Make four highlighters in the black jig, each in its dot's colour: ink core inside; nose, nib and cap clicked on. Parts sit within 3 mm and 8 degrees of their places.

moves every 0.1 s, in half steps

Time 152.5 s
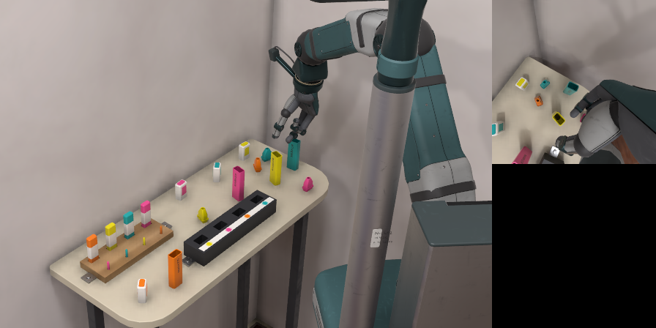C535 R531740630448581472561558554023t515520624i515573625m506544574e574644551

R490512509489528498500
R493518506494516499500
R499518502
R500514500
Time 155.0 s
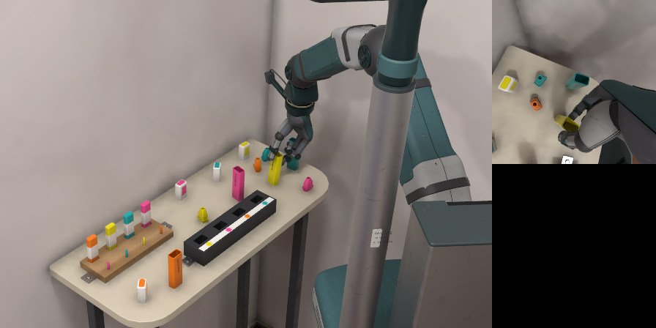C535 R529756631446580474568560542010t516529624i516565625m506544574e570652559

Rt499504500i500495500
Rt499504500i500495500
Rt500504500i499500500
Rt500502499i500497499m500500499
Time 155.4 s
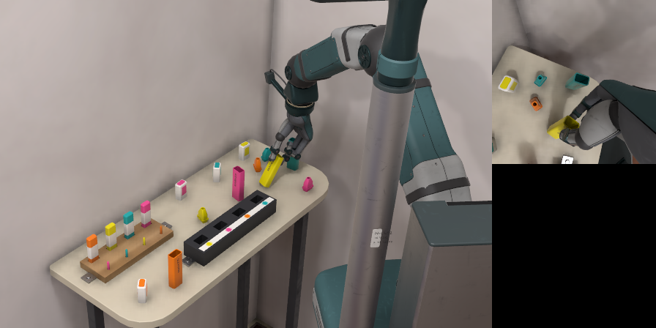C535 R529756631446580474568560542006t515532625i515562626m506544575e570652559

Rt501503499i501495499m500500497
R500494500t500503499i501493499
R500488500t501504499m500500497
R500482500m500500497
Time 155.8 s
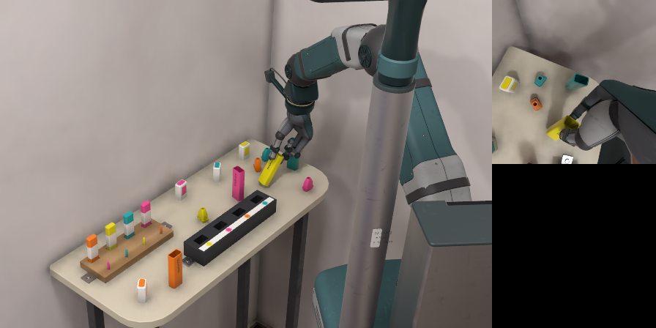C535 R529756631446580474568560542005t515532624i516561626m506544572e570652558

R500478500i500496498m500500497
R500480500
R500486500
R500492500
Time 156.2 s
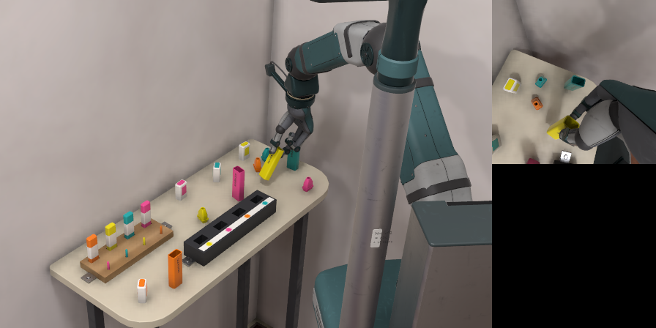C535 R529751631446580474568560542005t516532624i515561625m506544569e570650557

hold
hold
hold
R500492500
R500478498500498500500
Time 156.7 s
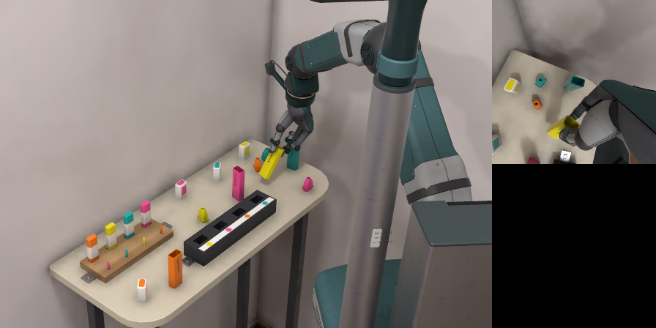C535 R529751631446580474568560542005t516532624i515561625m506544569e570650557

R496452491502492501500
R487430480504484501500
R471428455509466502500
R458442434513446503500
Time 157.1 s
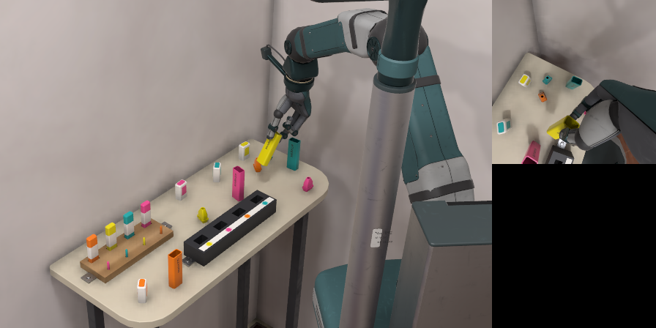C535 R526738626449581470561558554005t516532624i515561625m506544569e572644550

R448468420517436502500
R445492414517432502500
R443508413518430500500
R440514411520428499500
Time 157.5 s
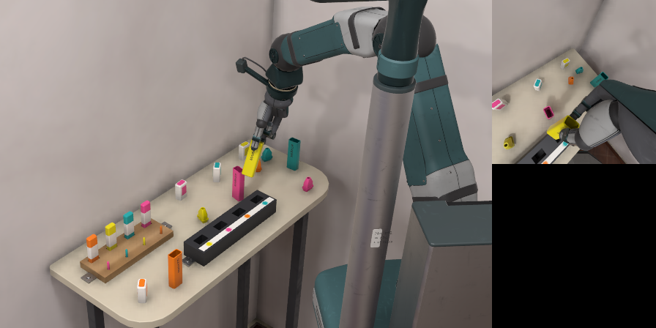C535 R515735608467585460525549583005t516532624i515561625m506544569e571636537

R440514409521428501500
R439512407523428501500
R439512407523428501500
R439514406524428498500
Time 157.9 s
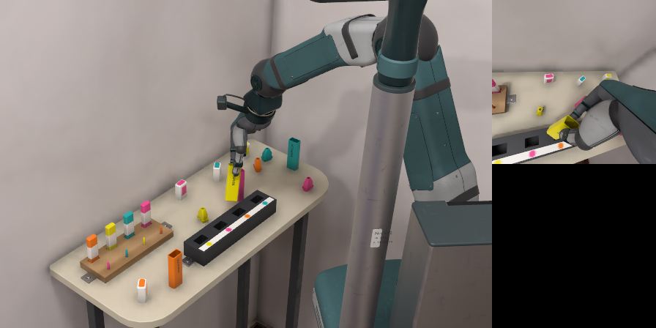C535 R504738589489592463477534591005t516532624i515561625m506544569e570633528

R441512405525428500500
R443512407525432500500
R449510415523440501500
R457512430518450500500t499504499i501496499
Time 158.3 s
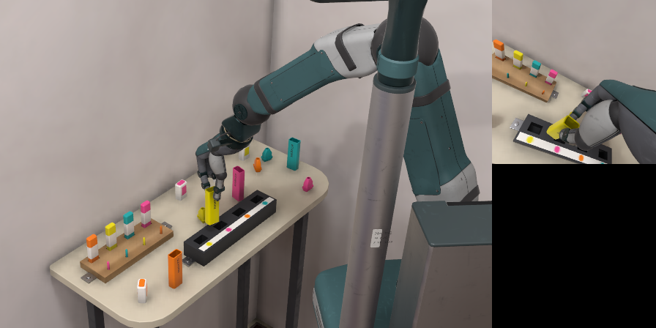C535 R493741572505598479434519573005t516532624i515561625m506544569e568631521

R468512450513466501500
R480514466509480502500
R490514482504490501500
R496514493
